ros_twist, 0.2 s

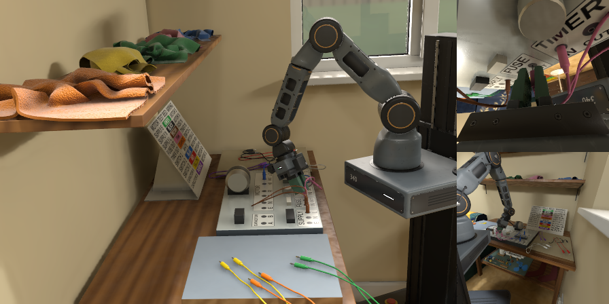R 333 -110 70, -21 44 -88, -90 -43 0, 10. Base. Camera 1025 1191 676, -32 -90 -31, -93 35 -6

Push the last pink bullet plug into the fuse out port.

twist: {linear: {x: 0.000, y: 0.000, z: -0.015}, angular: {x: 0.00, y: 0.00, z: 0.00}}
gripper: {position: 0.000}
cmd_vel: {linear: {x: 0.000, y: 0.000}, angular: {z: 0.00}}
